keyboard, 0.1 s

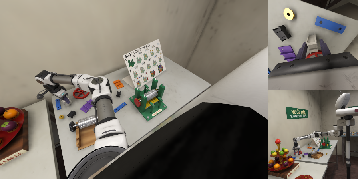R -495 611 428, 2 100 0, -89 2 46, 43. Base. Head -34 49. Camera 660, 0 75 66, 100 0 0

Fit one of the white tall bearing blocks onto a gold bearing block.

> x40
